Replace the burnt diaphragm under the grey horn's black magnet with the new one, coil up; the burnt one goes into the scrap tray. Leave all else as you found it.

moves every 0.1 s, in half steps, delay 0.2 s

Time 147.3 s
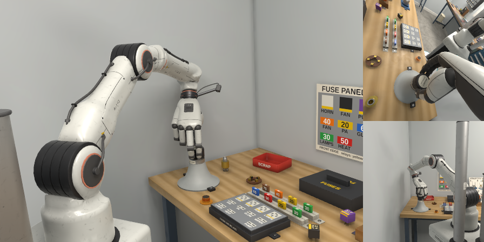C513 R508594563499599515496515401051t522531676i534603678m508603678r486557590l470556582e465505494

R504496500502394499500r499500496
R504496500502396499500t504541487r500501496l500501497
R504496500502396499500r500501496l500501497
R503496501504396500500
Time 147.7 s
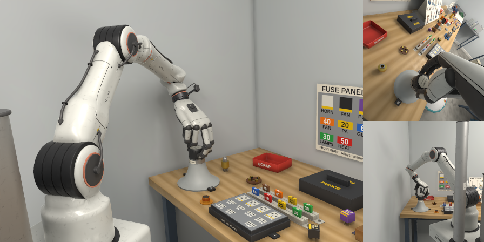C513 R508594563488599510568516428050t521530677i534602678m508601678r486557586l470557577e457493486

R503496501503398501500r499501497l500501497
R503496501503398501500
R500496500504406502500r500502498l500501498
R500496500504416502500
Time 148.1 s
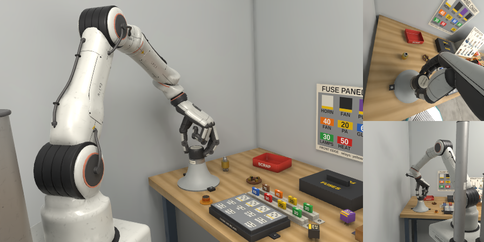C513 R508594563484599498599516498050t522530677i534602678m508601678r486558582l469558574e452482473

R500494500504426502500t502541487r500502498
R500494500504434502500
R499494498502442503500
R499494498502446503500
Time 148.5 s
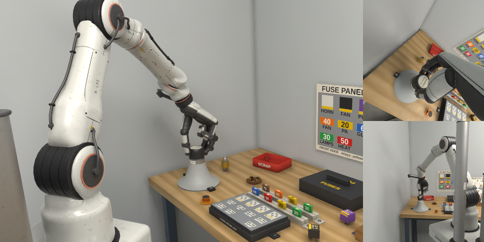C513 R508594563488599490581516556050t522530677i534602678m509601678r486560580l469559572e452477465

R499494498503450505500
R499494498501452506500
R500494500500454504500
R497492499500452504500
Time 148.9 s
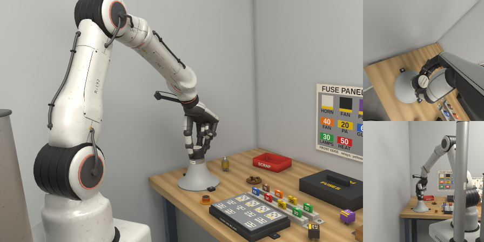C513 R508594563493599486552515584050t522531677i535602678m509602678r486561579l469559572e454477462

R497492499500450504500
R497492499500448504500
R497492499498444505500
R497492499498438505500
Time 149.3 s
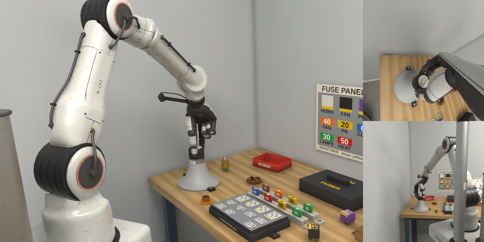C513 R508594563499599485517515597050t522531677i535602678m509602678r486561579l469559572e457478462

R497490499498432505500
R496490498498426505500
R496490498498420505500
R496490498498414504500
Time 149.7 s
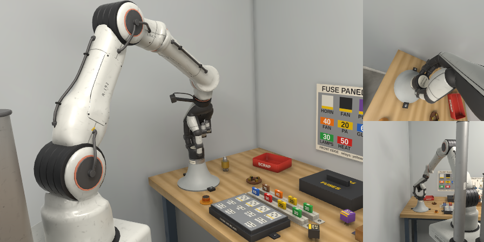C513 R508594563506599486469516594050t522531677i535602678m509602678r486561579l469559572e463481466

R496490498498410504500
R498490497498416504500
R498494497498434504500
R497494499497466502500
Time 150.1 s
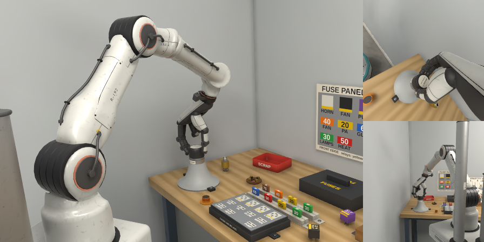C513 R508593563513599491423516562050t521531676i535602678m509602678r486561579l469559572e470489474

hold
hold
hold
R499480498
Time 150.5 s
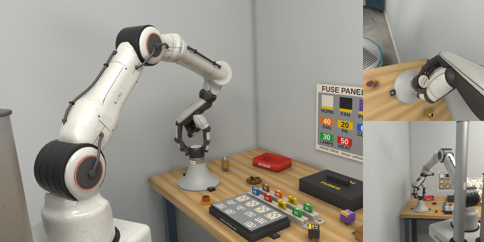C513 R508593563515599495408516535050t521531676i535602678m509602678r486561579l469559572e473495479

R501462497
R509444495500510500500
R517438490500522500500
R531462482500540500500
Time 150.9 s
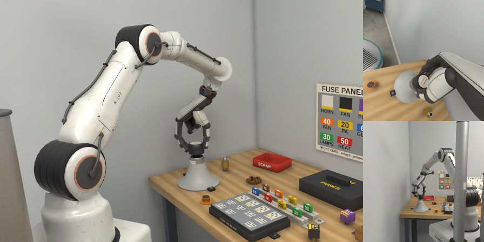C513 R508588563515599494408516536050t521531676i535602678m509602678r486561579l469559572e472494479

R542498476500554500500
R550518474498560501500
R550516474500560500500
R550516474502560499500
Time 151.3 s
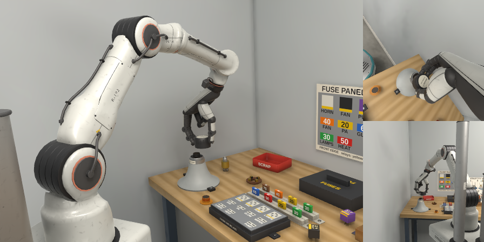C513 R515584559512599489425516564050t521531676i535602678m509602678r486561579l469559572e472490473

R550516474501560497500
R551516473501562497500
R551516473501562497500
R550520471501560497500
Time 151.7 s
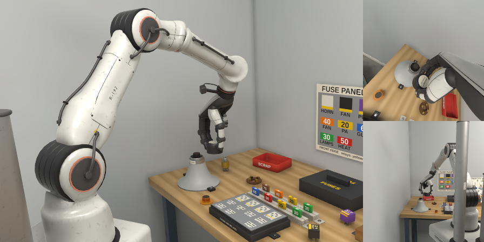C513 R526588554505599484460516590050t521531676i535602678m509602678r486561579l469559572e473486467

R547530473501558497500
R537556479501546497500i496479495m500480493
R524580486501530497500
R511594491499514498500
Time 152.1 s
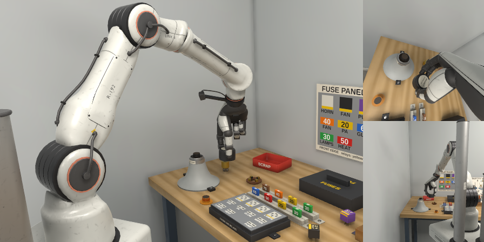C513 R536594548498599484503516599050t521531676i535602678m509602678r486561579l469559572e473483462

R502588495
R496572498500500496500
R496554498
R497532499
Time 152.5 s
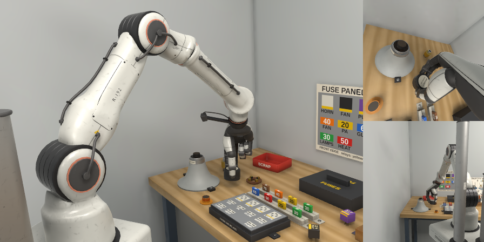C513 R539611547496599483512517598050t521531676i534602678m509602678r486561579l469559572e477488465

R499518498502500499500
R499506498
hold
hold
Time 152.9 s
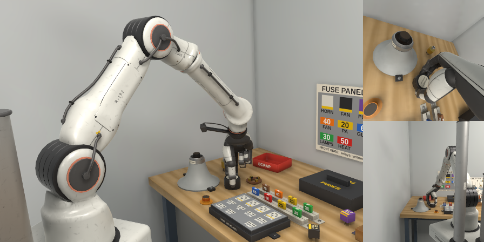C513 R539620547497599484512516598050t521531676i534602678m509602678r486561579l469559572e479491468

R500496500
hold
hold
hold
R496500498t503537490i497481496m500483494
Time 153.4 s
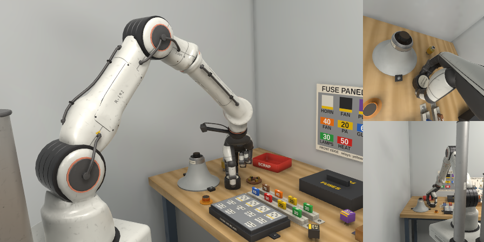C513 R539620547497599484512516598050t521531676i534602678m509602678r486561579l469559572e480491468

R496506498t501517497i499491499m500492498
R497506499500502500500t500500499i500501500m500500501
R499502498t500500499m500502500
R499488498t500500499i500503500m500503500
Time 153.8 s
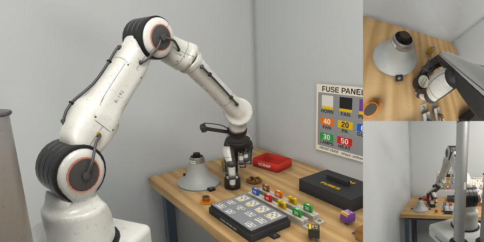C513 R538620547497599484512516598051t521530677i533602678m509602678r486561579l469559572e479491468

R499468498t500501500i500503500m500503500
R499432498t500498500i500504500m500504500
R497404499t500496501i500505500r500500504l501498505
R492384502t500497501i500502500r500498505l500498505
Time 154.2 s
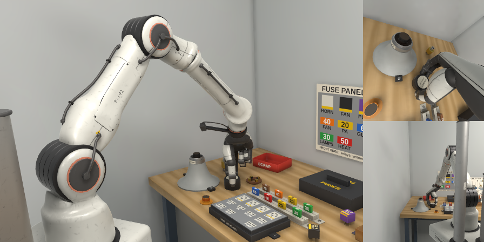C513 R539618547497599484513516598056t521527676i534605678m509604678r486561579l469559572e479490467

R479382507503500501500t500499500r500497510l501497508
R450402521506500499500t500501500r500499506
R419428536511500499500r500500505l500500504
R399460546513498499500t500501500r500500503l500500502
